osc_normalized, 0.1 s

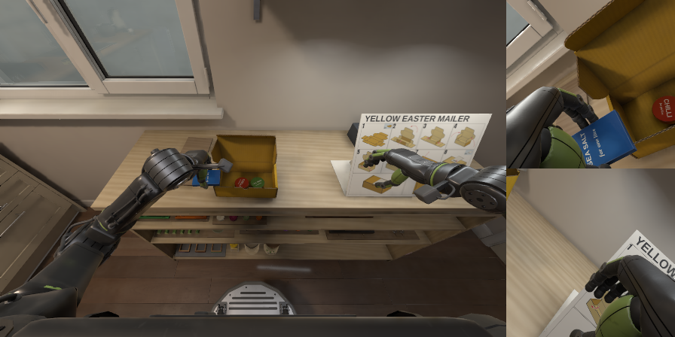R 419 -363 1019, 33 9 -94, 91 23 34, 50, tips 15 15 125, 21 80 125, 4 79 125, -13 80 121, -28 82 109. L 439 149 987, 13 0 -99, -99 -8 -13, 50, tips 15 -12 125, 24 -77 126, 6 -77 125, -10 -43 56, -22 -42 51. Base. Head 0 49. Camera 99 -2 1408, 66 0 -75, 0 -100 0

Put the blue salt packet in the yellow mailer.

[0.002, -0.002, -0.001, 0.000, 0.000, 0.000, -0.03, 0.000, 0.000, 0.000, 0.000, 0.000, 0.000, 0.000, 0.000, 0.000, 0.000, 0.000, 0.000, 0.000, 0.000, 0.000, -0.016, -0.106, -0.032, 0.003, -0.019, -0.106, 0.27, 0.000, 0.000, 0.000, 0.000, 0.000, 0.000, 0.000, 0.000, 0.000, 0.000, 0.000, 0.000, 0.000, 0.000, 0.000, 0.000, 0.000, 0.000, 0.000, 0.000]
